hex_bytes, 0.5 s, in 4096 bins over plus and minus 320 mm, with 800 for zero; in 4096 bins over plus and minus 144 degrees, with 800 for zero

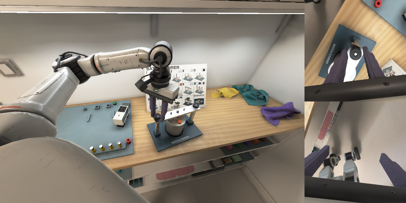R 393 229 6, 0 100 0, 53 0 -85, 128. L 25 342 306, -1 100 0, -82 0 57, 39. Base. Head 33 40. Camera 1358, 0 64 77, 100 0 0

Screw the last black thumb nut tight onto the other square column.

8008008008008008000007FB8028008018014A6B2D800800800800800
